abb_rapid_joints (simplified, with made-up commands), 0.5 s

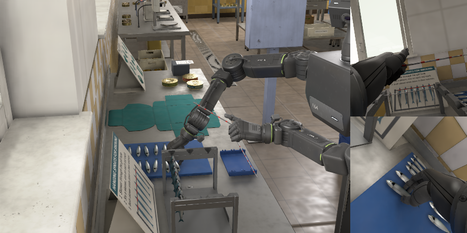R joints 81 51 -114 88 41 -39 76, 586 -298 25, 0 0 -100, 99 -12 0, 16, tips 12 24 105, 20 52 106, 5 52 106, -8 34 56, -18 33 50. L joints 76 48 -96 133 -20 -63 126, 509 27 286, 60 -60 -53, -73 -13 -67, 0, tips 45 -84 65, 19 -39 47, 4 -37 45, -10 -36 41, -24 -37 43. Torso joints 825. Base. Camera 1015 1214 890, -25 -89 -39, -96 28 -2
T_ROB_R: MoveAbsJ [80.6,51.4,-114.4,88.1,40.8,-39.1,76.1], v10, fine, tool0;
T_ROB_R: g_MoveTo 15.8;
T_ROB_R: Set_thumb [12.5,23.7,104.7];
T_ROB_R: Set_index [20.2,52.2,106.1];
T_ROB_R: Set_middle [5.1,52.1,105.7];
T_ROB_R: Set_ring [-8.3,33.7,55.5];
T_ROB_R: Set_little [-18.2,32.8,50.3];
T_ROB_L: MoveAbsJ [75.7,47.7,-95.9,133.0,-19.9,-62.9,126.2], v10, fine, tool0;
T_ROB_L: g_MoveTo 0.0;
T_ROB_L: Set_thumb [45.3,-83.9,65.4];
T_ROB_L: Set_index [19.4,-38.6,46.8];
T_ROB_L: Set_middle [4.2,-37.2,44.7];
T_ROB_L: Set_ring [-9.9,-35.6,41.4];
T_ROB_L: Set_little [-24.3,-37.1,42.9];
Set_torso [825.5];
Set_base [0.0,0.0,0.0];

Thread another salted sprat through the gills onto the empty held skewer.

T_ROB_R: MoveAbsJ [80.5,51.4,-114.5,87.9,41.0,-39.1,76.0], v10, fine, tool0;
T_ROB_R: g_MoveTo 0.0;
T_ROB_R: Set_thumb [13.6,36.6,100.9];
T_ROB_R: Set_index [19.0,46.1,103.1];
T_ROB_R: Set_middle [5.1,48.3,103.5];
T_ROB_R: Set_ring [-8.3,33.7,52.1];
T_ROB_R: Set_little [-17.0,33.8,46.8];
T_ROB_L: Set_thumb [45.6,-83.7,65.6];
T_ROB_L: Set_index [19.8,-39.6,46.1];
T_ROB_L: Set_middle [4.2,-38.4,44.1];
T_ROB_L: Set_ring [-10.0,-36.8,40.9];
T_ROB_L: Set_little [-24.3,-37.1,42.8];
Set_base [-0.1,-0.1,0.0];
